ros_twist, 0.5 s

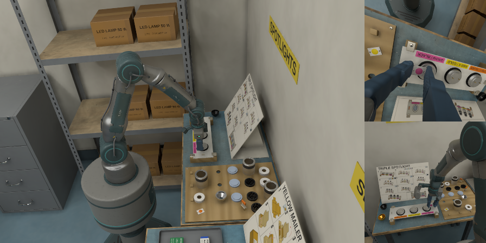R 438 122 79, 1 19 -98, 6 98 19, 28. Base. Camera 389 -1159 1183, -2 80 -60, 99 -5 -10

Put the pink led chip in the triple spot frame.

twist: {linear: {x: 0.021, y: 0.047, z: -0.014}, angular: {x: 0.00, y: 0.00, z: 0.00}}
gripper: {position: 0.026}
cmd_vel: {linear: {x: 0.000, y: 0.000}, angular: {z: 0.000}}
